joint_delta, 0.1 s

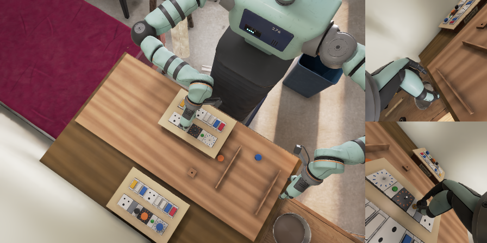R joints 75 42 -65 113 78 -109 117, 498 -60 110, 0 0 -100, 100 0 0, 8, tips 13 24 104, 13 52 105, 6 38 53. L joints 69 93 -63 114 88 -64 65, 512 351 170, 0 0 -100, -100 1 0, 36, tips 13 -6 104, 13 -73 105, 5 -37 63. Torso joints 253. Base. Camera 708 57 1107, -20 -14 -97, -55 83 0

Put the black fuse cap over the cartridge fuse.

R498497498501500499504492t501510498i502491497m500500501 L500500500500500500500499t500500500i500500500m499500500 B500500500
